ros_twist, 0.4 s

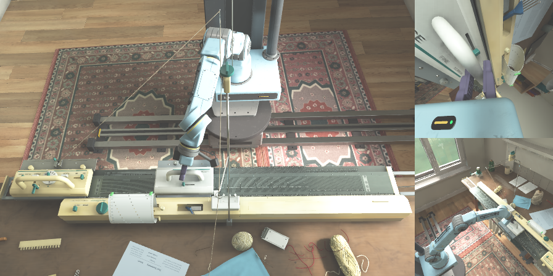R 766 -205 880, 53 -28 -80, 83 -1 56, 17. Base. Camera 1283 -61 1893, -55 -5 -84, -1 100 -6

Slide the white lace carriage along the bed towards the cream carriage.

twist: {linear: {x: -0.003, y: -0.223, z: 0.000}, angular: {x: -0.23, y: 0.00, z: -0.15}}
gripper: {position: 0.000}
cmd_vel: {linear: {x: 0.000, y: 0.000}, angular: {z: 0.000}}
